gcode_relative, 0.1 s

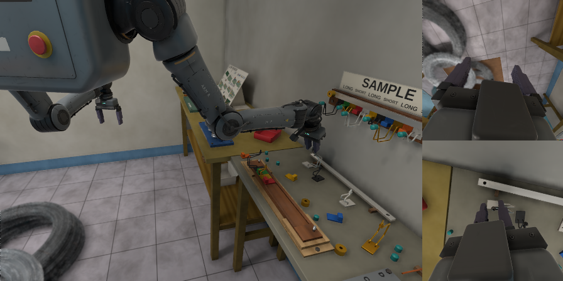R 406 -754 916, 31 -31 -90, -71 -71 0, 26. L 505 238 936, 0 0 -100, 0 -100 0, 94. Base. Camera -493 -440 1387, 88 13 -46, 15 -99 0

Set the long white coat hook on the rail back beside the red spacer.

T1 G91 G1 X0.0 Y0.0 Z0.0 A0.1 B-0.2 C0.0 S0.0
